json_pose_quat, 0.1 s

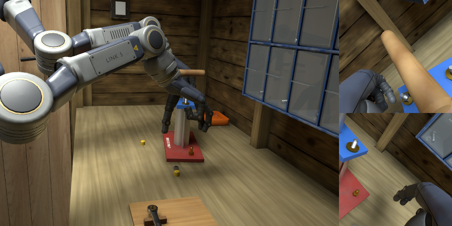R 598 -100 132, 0 0 -100, 98 19 0, 89, tips 15 -6 124, 24 98 126, 6 100 125, -10 40 66, -21 39 60. L 632 154 157, 0 0 -100, -100 -2 0, 6, tips 17 -32 106, 18 -62 108, 6 -44 75, -9 -40 66, -21 -39 59. Base. Camera 429 -817 377, 17 95 -27, 99 -16 5
{"right": {"position": [0.598, -0.100, 0.132], "rotation": [0.001, 0.638, 0.770, -0.001], "gripper": 0.089, "thumb": [0.015, -0.006, 0.124], "index": [0.024, 0.098, 0.126], "middle": [0.006, 0.100, 0.125], "ring": [-0.010, 0.040, 0.066], "little": [-0.021, 0.039, 0.060]}, "left": {"position": [0.632, 0.154, 0.157], "rotation": [0.000, 0.713, -0.701, -0.003], "gripper": 0.006, "thumb": [0.017, -0.032, 0.106], "index": [0.018, -0.062, 0.108], "middle": [0.006, -0.044, 0.075], "ring": [-0.009, -0.040, 0.066], "little": [-0.021, -0.039, 0.059]}, "base": [0.000, 0.000, 0.000]}

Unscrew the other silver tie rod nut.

{"right": {"gripper": 0.069, "thumb": [0.015, 0.006, 0.124], "index": [0.024, 0.087, 0.126], "middle": [0.006, 0.088, 0.125]}, "left": {"position": [0.641, 0.139, 0.158], "rotation": [0.000, 0.737, -0.676, -0.003], "thumb": [0.018, -0.032, 0.106], "ring": [-0.010, -0.040, 0.066], "little": [-0.022, -0.039, 0.059]}}
